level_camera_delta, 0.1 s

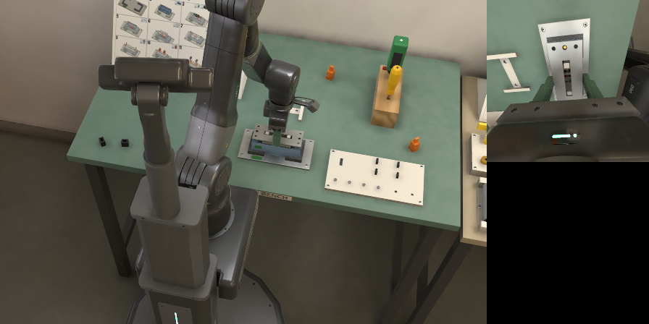R 124 1355 1108, 1 100 0, -21 0 -98, 57. Base. Camera 1432, 1 80 60, 100 -2 0

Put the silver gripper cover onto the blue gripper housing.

R500501500500500500490 B500500500
